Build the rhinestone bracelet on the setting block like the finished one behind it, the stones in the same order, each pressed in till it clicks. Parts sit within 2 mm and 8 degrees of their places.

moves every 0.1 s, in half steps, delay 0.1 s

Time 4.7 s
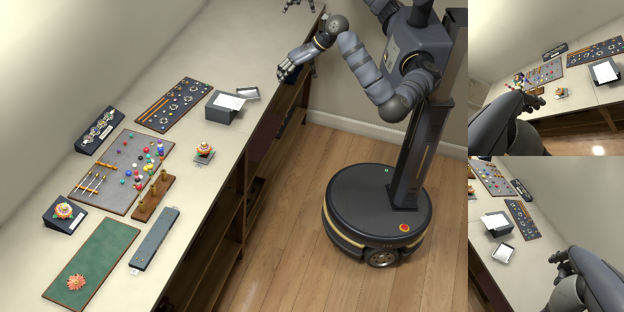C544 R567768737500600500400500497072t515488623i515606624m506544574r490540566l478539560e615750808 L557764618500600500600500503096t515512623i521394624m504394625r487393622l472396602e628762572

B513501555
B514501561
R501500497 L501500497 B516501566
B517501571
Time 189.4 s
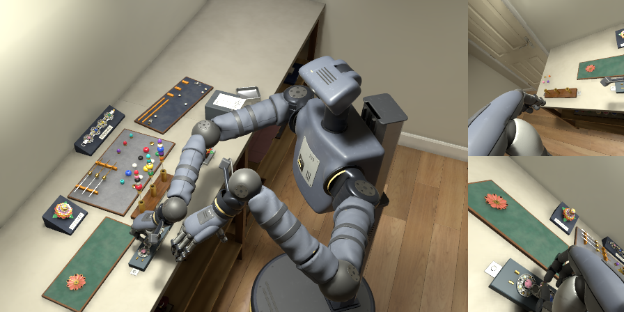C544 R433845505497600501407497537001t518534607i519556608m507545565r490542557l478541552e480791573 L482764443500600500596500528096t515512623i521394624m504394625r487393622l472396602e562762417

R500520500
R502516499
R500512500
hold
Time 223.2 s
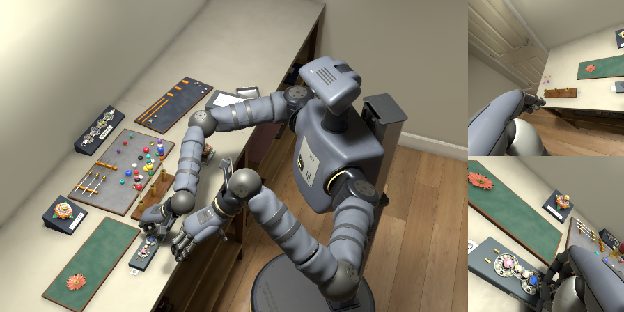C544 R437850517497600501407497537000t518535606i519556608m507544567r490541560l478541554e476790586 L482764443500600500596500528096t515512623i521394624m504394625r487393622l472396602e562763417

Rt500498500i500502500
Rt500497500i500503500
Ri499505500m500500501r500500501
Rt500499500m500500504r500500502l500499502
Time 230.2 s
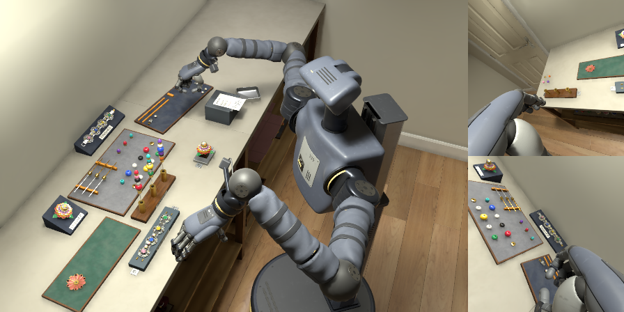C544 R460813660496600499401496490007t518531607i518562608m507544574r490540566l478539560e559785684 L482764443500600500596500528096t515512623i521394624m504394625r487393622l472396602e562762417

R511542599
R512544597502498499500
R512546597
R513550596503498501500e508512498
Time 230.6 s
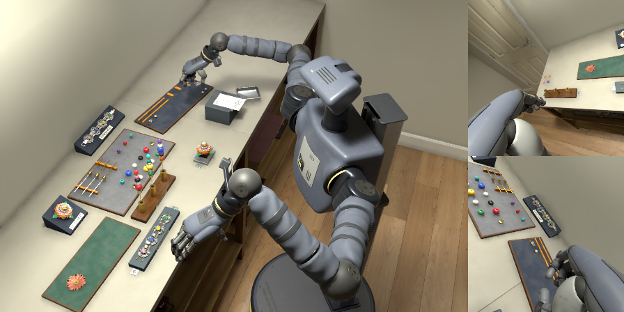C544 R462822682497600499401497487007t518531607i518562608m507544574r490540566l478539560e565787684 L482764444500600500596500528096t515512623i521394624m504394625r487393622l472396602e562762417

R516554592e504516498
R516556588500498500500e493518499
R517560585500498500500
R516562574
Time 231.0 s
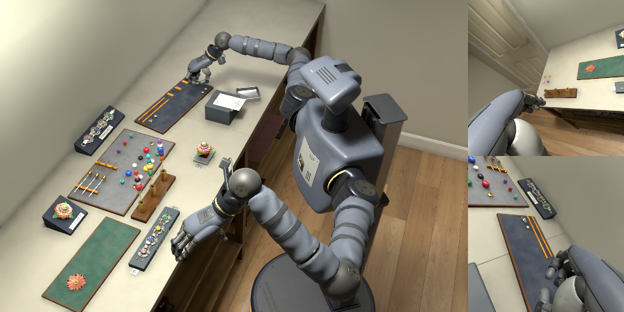C544 R466835702497600499401497486007t518531607i518562608m507544574r490540566l478539560e566790683 L482764444500600500596500528096t515512623i521394624m504394625r487393622l472396602e562762417

R515558562
R509548540
R503536521
R501518506
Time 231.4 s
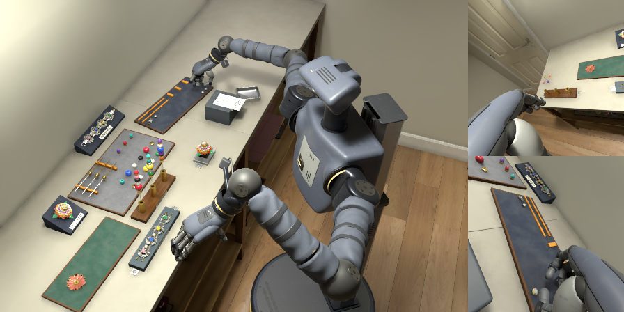C544 R468847714497600499401496486007t518531607i518562608m507544574r490540566l478539560e562792683 L482764444500600500596500528096t515512623i521394624m504394625r487393622l472396602e562762417

hold
hold
hold
R502512499
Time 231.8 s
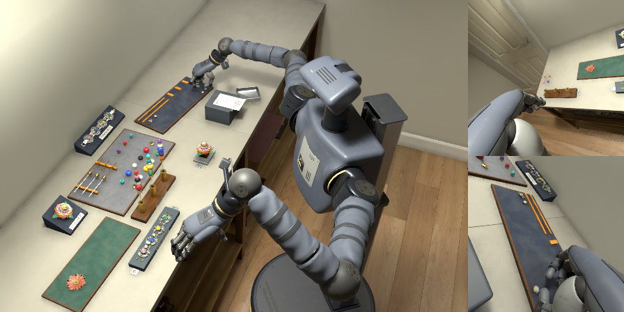C544 R468848714497600499401497486007t518531607i518562608m507544574r490540566l478539560e562793683 L482764443500600500596500528096t515512623i521394624m504394625r487393622l472396602e562762417

R502522499
R502526499
R500524500
R500520500
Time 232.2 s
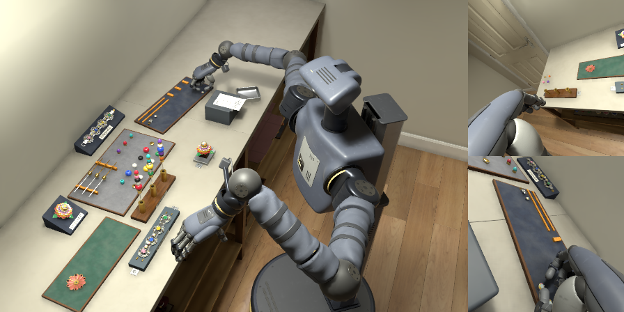C544 R468852714497600499401497486007t518531607i518562608m507544574r490540566l478539560e562794683 L482764444500600500596500528096t515512623i521394624m504394625r487393622l472396602e562762417

R500512500
R500506500
hold
hold
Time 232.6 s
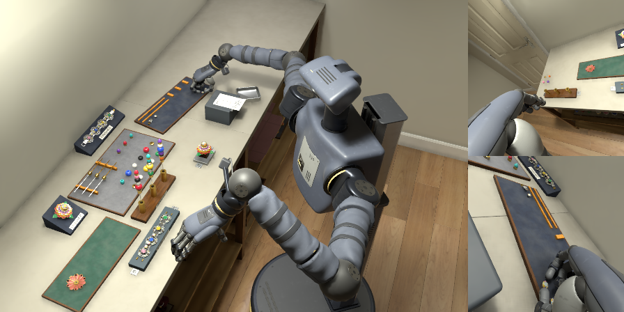C544 R468855714497600499401497486007t518531607i518562608m507544574r490540566l478539560e561794683 L482764444500600500596500528096t515512623i521394624m504394625r487393622l472396602e562762417

hold
Rt500505499i500495500
hold
Rt500504500i501495500
Ri501495500
Rt500499499i500498499
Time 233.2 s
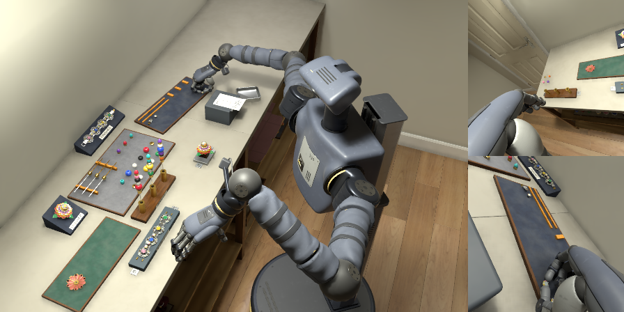C544 R468855714497600499401496486001t517535606i518558608m507544574r490540566l478539560e561794683 L482764444500600500596500528096t515512623i521394624m504394625r487393622l472396602e562762417

Rt500501498i500497498m500500497r500500497l501500497
hold
Rt501504499i501497499m500500497r500500497
Rm500500497r500500497l500500498
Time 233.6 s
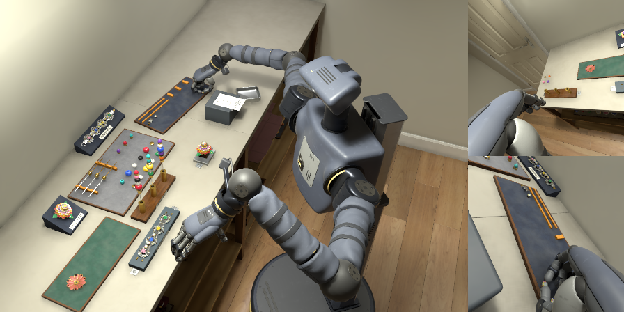C544 R468855714497600499401497486001t517534606i519557607m507544572r490540563l479539557e561794683 L482764444500600500596500528096t515512623i521394624m504394625r487393622l472396602e562762417

Rm500500497l500500498
Ri500496498m500500497r500500497l500501498
R500498500m500500497l501501498
R500494500
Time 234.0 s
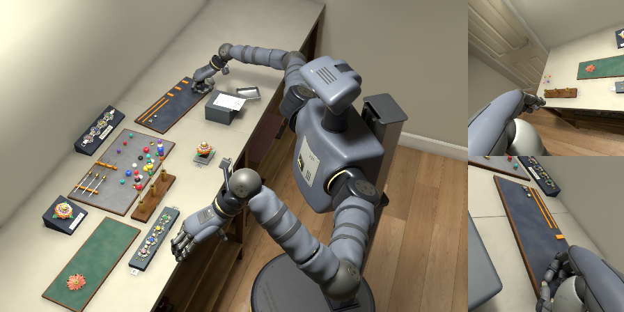C544 R468855714497600499401496486001t518535606i519557608m507544568r490540560l479540555e561794683 L482764443500600500596500528096t515512623i521394624m504394625r487393622l472396602e562762417

R498484496m500500497r500501498l500501498
R496470493
R495456480
R488442461t500505498m500501500r500501499
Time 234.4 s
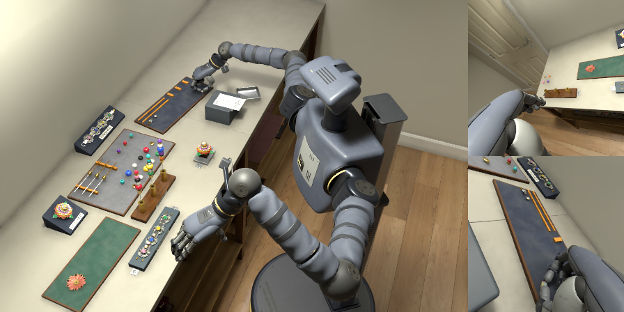C544 R468851714497600499401496486001t518535606i519556608m507544565r490541558l479541553e562793683 L482764444500600500596500528096t515512623i521394624m504394625r487393622l472396602e562762417

R481436443
R477436426e507490501
R478438417
R476440414500502500500
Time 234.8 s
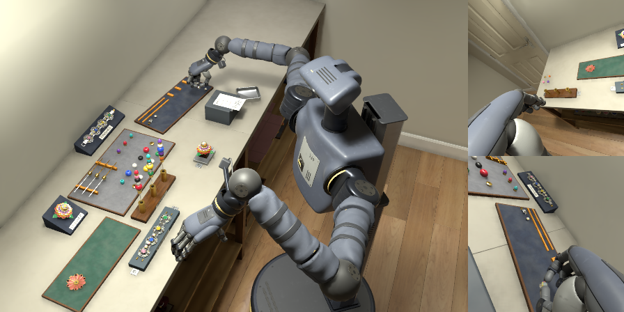C544 R464838702497600500401497486001t517535606i518557608m507545565r490542557l478541552e564790683 L482764444500600500596500528096t515512623i521394624m504394625r487393622l472396602e562762417

R479446410
R481450407500502500500
R483454406
R484456403498502501500e479498502
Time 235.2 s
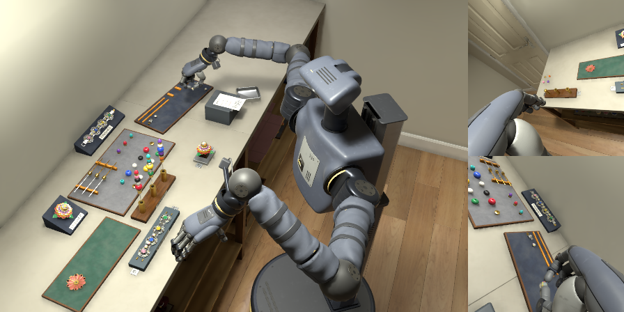C544 R460826682497600500401497487001t517535606i518557608m507545565r490542557l478541552e564786684 L482764444500600500596500528096t515512623i521394624m504394625r487393622l472396602e562762417

R488458403497504499500
R490458402
R494462401500504500500
R495464398500504500500
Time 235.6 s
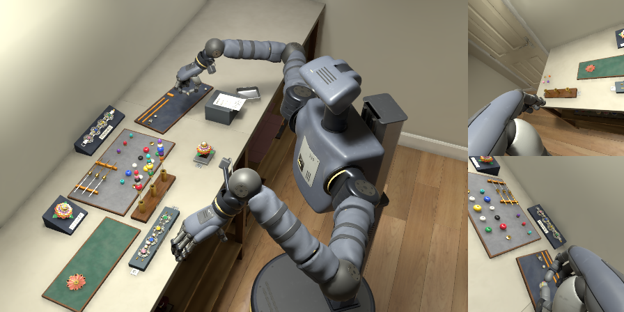C544 R457816661497600500401497489001t517535606i518557608m507545565r490542557l478541552e558785684 L482764444500600500596500528096t515512623i521394624m504394625r487393622l472396602e562762417

R497466399498506501500
R499468398498506501500
R501472397500506500500
R501474397499506498500
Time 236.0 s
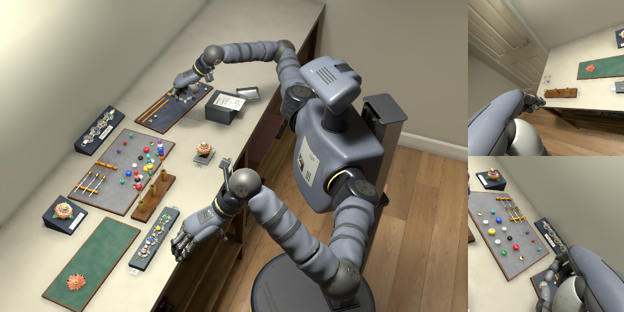C544 R457809639496600500400496493001t517535606i518557608m507545565r490542557l478541552e548782684 L482764444500600500596500528096t515512623i521394624m504394625r487393622l472396602e562762417

R503478396499506498500
R505480395500506500500
R505484395500508500500
R506488395499508498500
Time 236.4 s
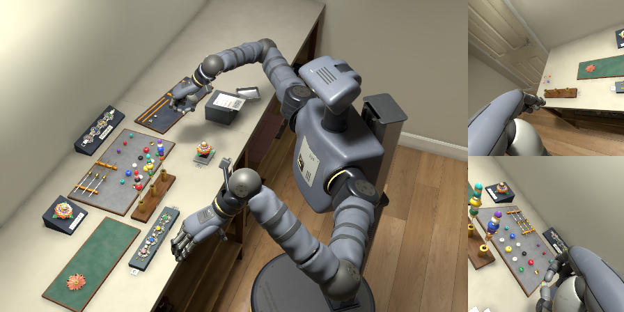C544 R457804616496600500400496498001t517535606i518557608m507545565r490542557l478541552e529779680 L482764444500600500596500528096t515512623i521394624m504394625r487393622l472396602e562762417

R506494393500510500500e399470444
R503500392500510500500e400466433
R500506395500510500500
R497518394499510498500
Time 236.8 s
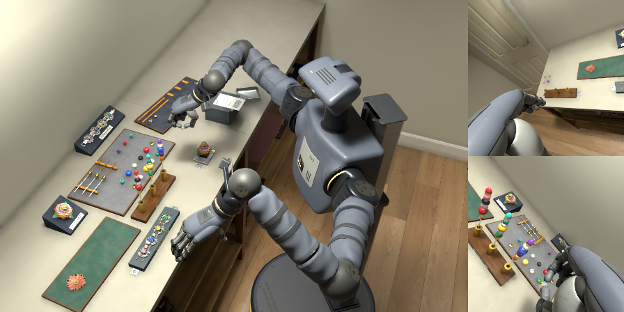C544 R458802592496600501400496505001t517535606i518557608m507545565r490542557l478541552e507773667 L482764444500600500596500528096t515512623i521394624m504394625r487393622l472396602e562762417

R492526397498512501500
R487532400498512501500
R484538403500512500500
R479544406500512500500
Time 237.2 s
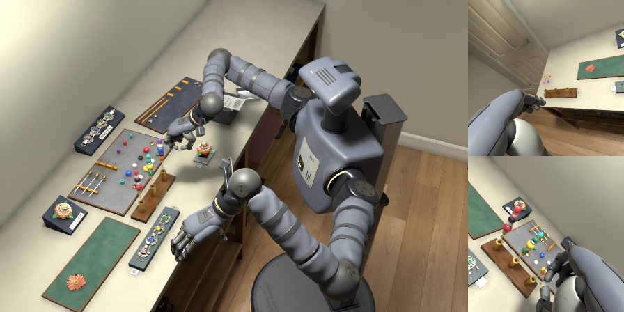C544 R457808570497600500401496514001t517535606i518557608m507545565r490542557l478541552e488770646 L482764444500600500596500528096t515512623i521394624m504394625r487393622l472396602e562762417

R475548408500512500500e454512400
R472552411498512501500e463516402
R470556415498512501500e471524405
R467558418500512500500e479528406
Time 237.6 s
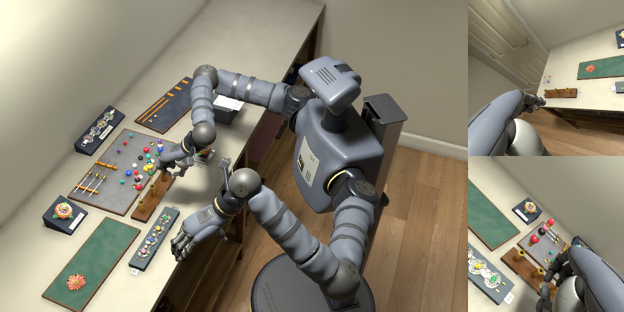C544 R451818549497600501403497523001t517535606i518557608m507545565r490542557l478541552e477773624 L482764443500600500596500528096t515512623i521394624m504394625r487393622l472396602e562762417

R466560421500512500500e486528411
R467562423499512503500
R468562429499512503500
R470562439498510501500
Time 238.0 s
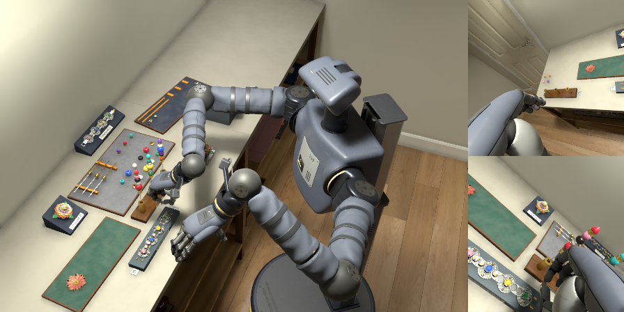C544 R444831532497600502405497532001t517535606i518557608m507545565r490542557l478541552e474780603 L482764443500600500596500528096t515512623i521394624m504394625r487393622l472396602e562762417

R476554456498506501500
R485542474
R493526490
Rt501504498i500497499
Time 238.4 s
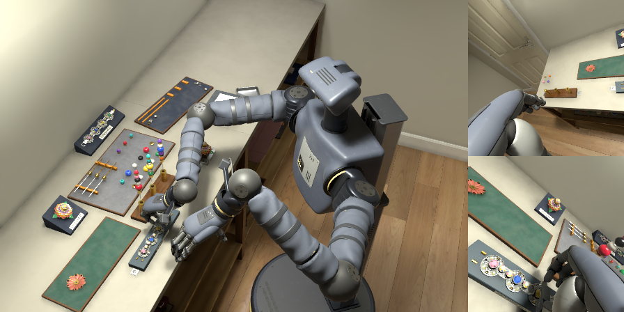C544 R439843521497600501407497537001t517535606i518557608m507545565r490542557l478541552e475787591 L482764443500600500596500528096t515512623i521394624m504394625r487393622l472396602e562762417

Rt501503498i500498499m500499501r499500501l500500501
Rm500499502r500500502
Rr500500502l500499502
R500504500m500500502r500500502
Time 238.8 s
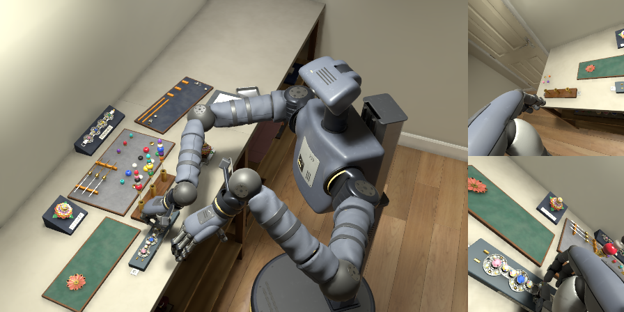C544 R439845521497600501407497537000t518535606i518557608m507544566r490542558l478541553e475788591 L482764444500600500596500528096t515512623i521394624m504394625r487393622l472396602e562762417

R500514500
R500522500
R500522500e501504497
R500520500
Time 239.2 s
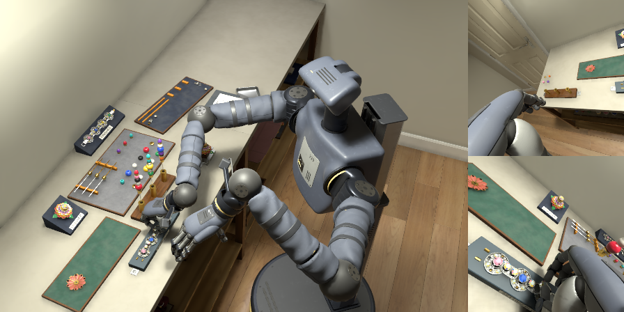C544 R439847521497600501407496537000t518535606i518557608m507544567r490542560l478540555e475789590 L482764443500600500596500528096t515512623i521394624m504394625r487393622l472396602e562762417

R500514500
hold
R500502500
hold
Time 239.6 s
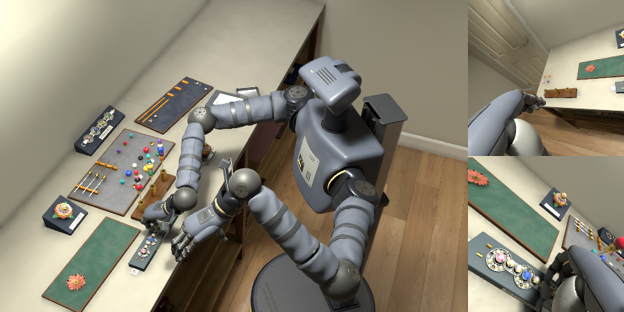C544 R439850521497600501407496537000t518535606i518557608m507544567r490542560l478540555e475790590 L482764443500600500596500528096t515512623i521394624m504394625r487393622l472396602e562762417

hold
Rt500502499i500498499
Rt500501500i500499500
Rt500499500i500501500
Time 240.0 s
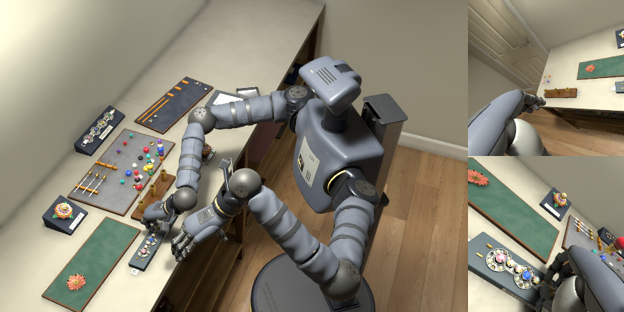C544 R439850521497600501407496537000t518535606i518557608m507544567r490542560l478540555e475790590 L482764443500600500596500528096t515512623i521394624m504394625r487393622l472396602e562762417

Rt500497500i500502500
Ri500503500
Rt500499500i500504500m500500502r500500502l500500502
Rm500500504l501499503
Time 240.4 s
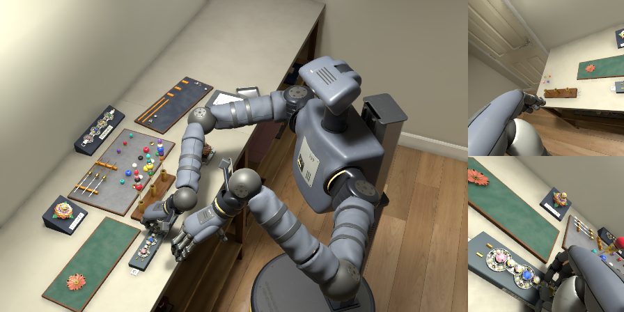C544 R439851521497600501407497537003t518533606i518559608m507544568r490542560l478540555e475790590 L482764443500600500596500528096t515512623i521394624m504394625r487393622l472396602e562762417

R501492502i500501500m500500505r500500502
R501488502r500500502l501499502
R500490500m499500503r500500502l500500502
R500496500r500500502
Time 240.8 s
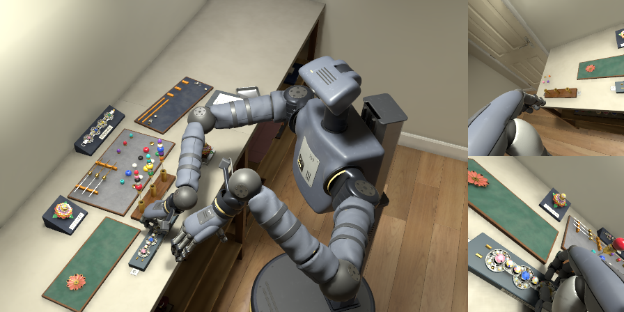C544 R439849521497600501407496537004t518533606i518561608m507544573r490542563l479539558e475789590 L482764443500600500596500528096t515512623i521394624m504394625r487393622l472396602e562762417

hold
Rr500499501
Rt500504501i500495500r500499501
Rr500499501
Ri500494499
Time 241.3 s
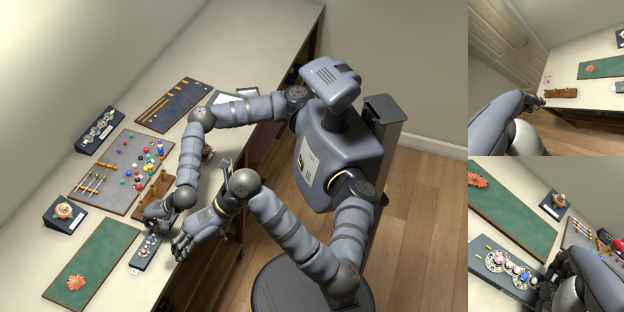C544 R439849521497600501407497537001t518535606i518559608m506544574r490541565l478539559e475789590 L482764443500600500596500528096t515512623i521394624m504394625r487393622l472396602e562762417

Rt500502500i501494500
Ri501495500
Rt500502500i501496500
Rt500503499i500498499
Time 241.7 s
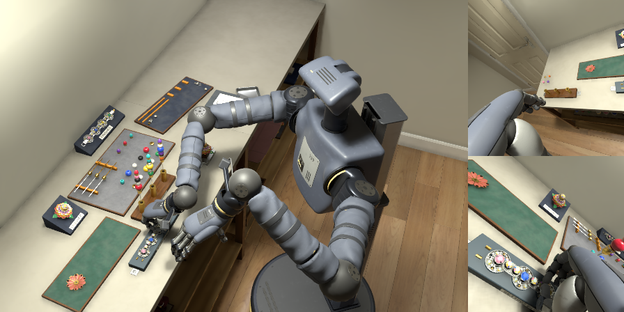C544 R439849521497600501407497537000t518538607i519552608m506544574r490540566l478539559e475789590 L482764443500600500596500528096t515512623i521394624m504394625r487393622l472396602e562762417

R501504502t500504499
R501508502t500500499
R501512502t500501499i501497499m500500499r500500499l501500499
R503518501t500504498i501495498m500500497r500500498l501500498
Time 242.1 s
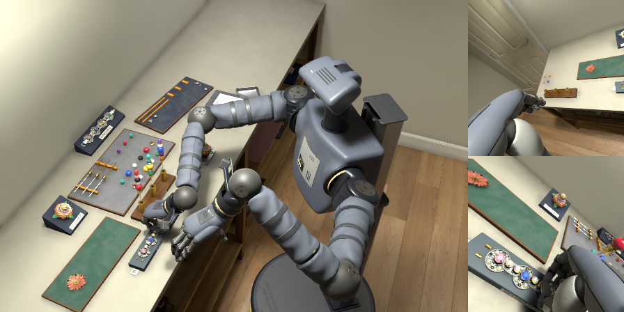C544 R439850521496600501407496537000t518539606i519552607m506544574r490540566l478539559e475790590 L482764443500600500596500528096t515512623i521394624m504394625r487393622l472396602e562762417

R503522501t501510495i502490495r500500497l500500497
R502526499t502515491i502486491m500500497r500500497l500500497
R500526500m500500497r500500497
Rm500500497r500500497l501501498
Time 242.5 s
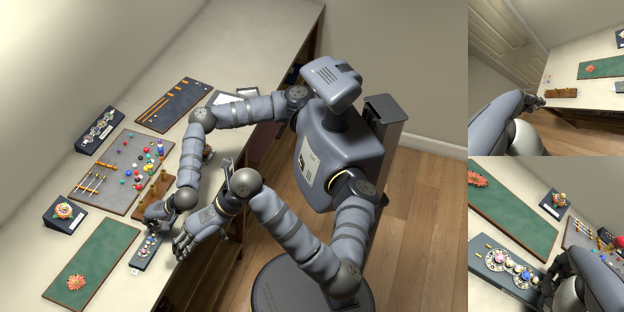C544 R439850521495600500407496537000t518540605i520550606m506544570r490540562l479539556e475791590 L483763444500600500596500528096t515512623i521394624m504394625r487393622l472396602e562762417

Rm500500497r500500497l501501498
Rm500500497l500501498
R502520499t502514492i502487492r500500498
R502506499t501509496i501492496m500500501r500500501l500500501
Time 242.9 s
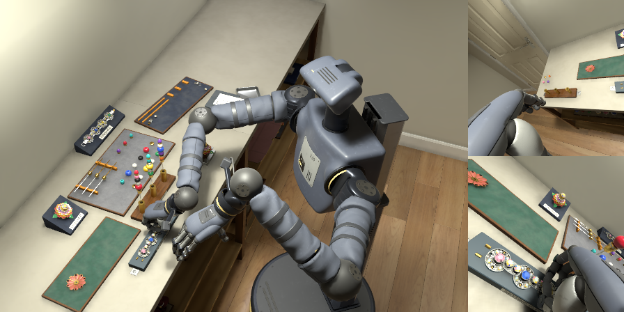C544 R439850521495600500407496537000t518540604i520550606m506544567r490540559l479540553e475791590 L483764444500600500596500528096t515512623i521394624m504394625r487393622l472396602e562762417

R503488501t500499500i499503500r500500503
R504472505t500492502i498511502m500500507r500500504l500499505
R506456513t500491502i498512502m500500507e495472513
R517444530500498500500r500500502l500499504e493462532
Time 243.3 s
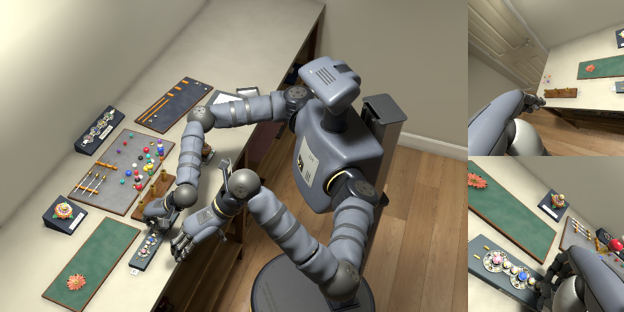C544 R439847521497600501407497537000t518536606i519557607m506544571r490540562l479540557e475789591 L482764443500600500596500528096t515512623i521394624m504394625r487393622l472396602e562762417

R526436549502494499500t500497500r500500502l500500502
R532432565502492499500r500500502
R534432575500490500500r500500502
R537434580500490500500
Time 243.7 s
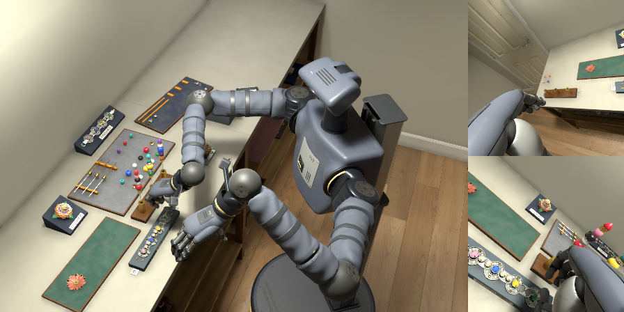C544 R445832533496600501406496533007t518531606i518563608m506544574r490540565l478539559e474781602 L482764443500600500596500528096t515512623i521394624m504394625r487393622l472396602e562762417

R537436584499490498500
R536440587501490497500e522464596
R532442589502490499500
R529446591502490499500
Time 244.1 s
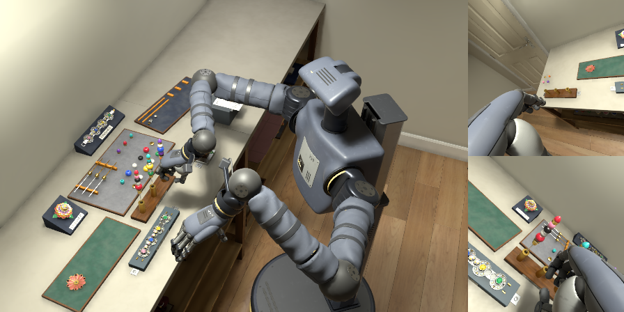C544 R453819551496600501403496525007t518531606i518563608m506544574r490540566l478539559e477774623 L482764444500600500596500528096t515512623i521394624m504394625r487393622l472396602e562762417

R526448594502490499500
R521452597500490500500
R517458599499490498500
R512464603501490497500
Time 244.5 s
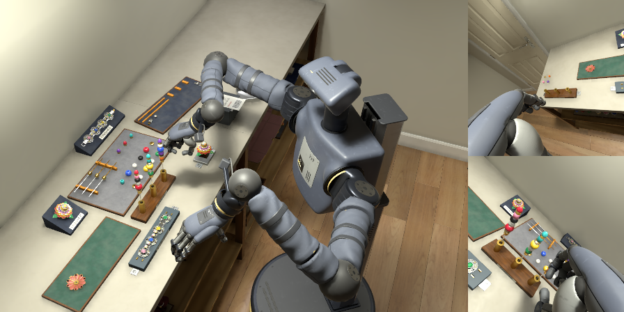C544 R458808572496600500402496518007t518531606i518563608m506544574r490540566l478539559e487771645 L482764443500600500596500528096t515512623i521394624m504394625r487393622l472396602e562762417

R506468604502492499500e583504593
R503476606500492500500e594510588
R501484606500492500500e599520581
R500492609500492500500
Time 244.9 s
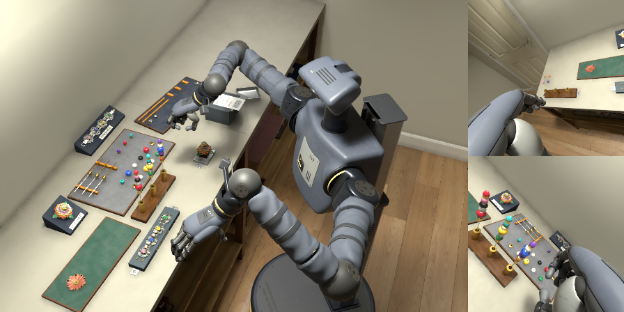C544 R459802595497600500401497511007t518531606i518563608m506544574r490540566l478539559e505772666 L482764443500600500596500528096t515512623i521394624m504394625r487393622l472396602e562762417

R498498610500492500500
R500504609500494500500
R503510607502494499500
R505514606502494499500
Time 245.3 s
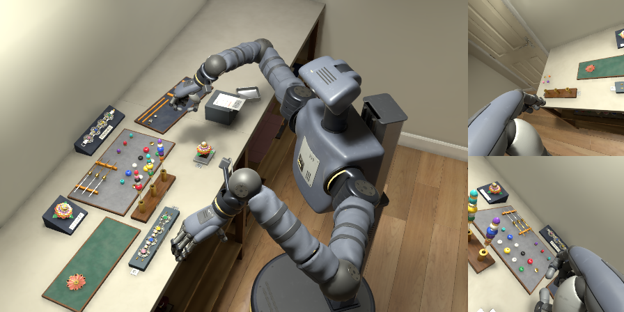C544 R459802619497600500400497506007t518531606i518563608m506544574r490540566l478539559e528778679 L482764444500600500596500528096t515512623i521394624m504394625r487393622l472396602e562762417

R508516607501496502500e596524518
R510522607501496502500e591526513
R511526606500496500500e578520504
R511528606500496500500e572516501
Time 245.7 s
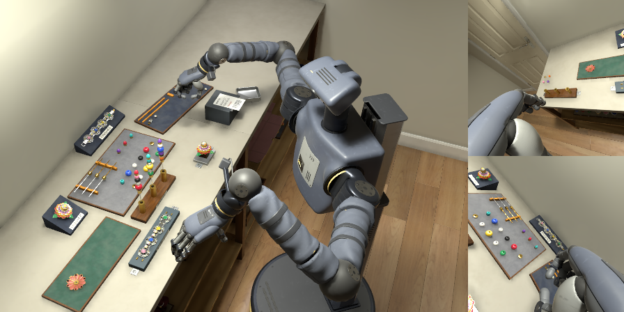C544 R461806643496600500400496502007t518531606i518563608m506544574r490540566l478539559e549783684 L482764444500600500596500528096t515512623i521394624m504394625r487393622l472396602e562762417

R512530603500496500500e562518499
R514534602502496499500
R513534600
R513538600500498500500
